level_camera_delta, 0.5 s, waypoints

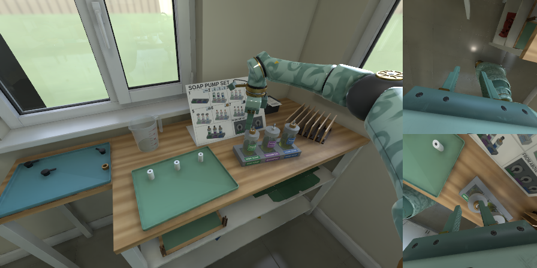R 185 357 542, 0 100 1, 30 0 95, 40. L -496 327 34, -1 100 0, 91 1 40, 46. Base. Head -24 37. Camera 553, 0 60 80, 100 0 0

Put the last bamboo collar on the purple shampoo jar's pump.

R480514492499497500500 L500500500 B500500500 E500500
